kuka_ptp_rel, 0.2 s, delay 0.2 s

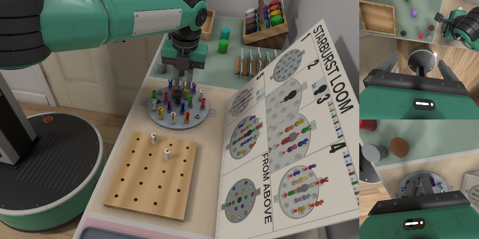R joints 91 9 -106 72 -84 75 -30, 657 14 832, 0 0 -100, 100 4 0, 22. L joints 110 37 -87 101 -71 102 -114, 552 156 1119, 0 0 -100, 0 -100 0, 110. Torso joints 574. Camera 756 -556 1302, -12 67 -73, 98 22 4

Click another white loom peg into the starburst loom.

R: PTP_REL {A1 1.08, A2 0.32, A3 0.57, A4 0.56, A5 0.67, A6 1.04, A7 0.60}
